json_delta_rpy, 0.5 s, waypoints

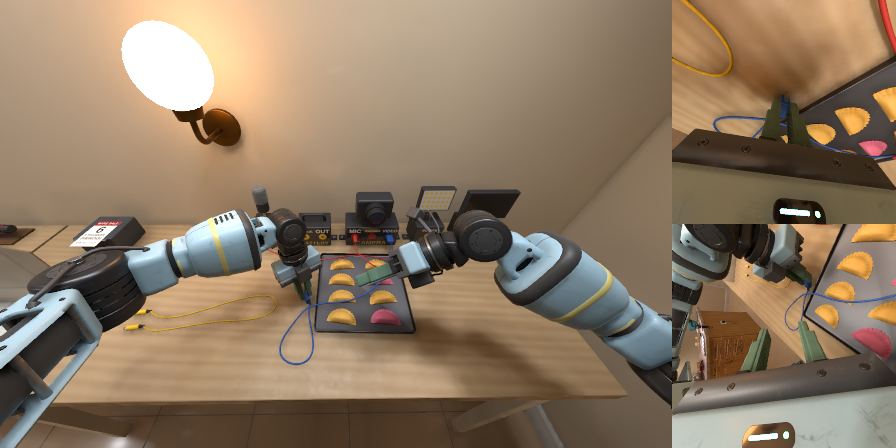R 428 -65 1007, 2 79 -61, 52 -53 -67, 40. L 496 83 848, -18 -12 -98, 56 -83 0, 11. Base. Head 0 41. Camera 166 0 1382, 75 0 -66, 0 -100 0

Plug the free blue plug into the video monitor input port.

{"right": {"position": {"x": 0.1, "y": 0.1, "z": -0.3}}, "left": {"position": {"x": 6.0, "y": 6.3, "z": -0.9}, "rotation": {"roll": 0.0, "pitch": 0.0, "yaw": 8.1}, "grip": 0.00}, "base": {"forward": 0.1, "left": 0.0, "turn_left": 0.0}}
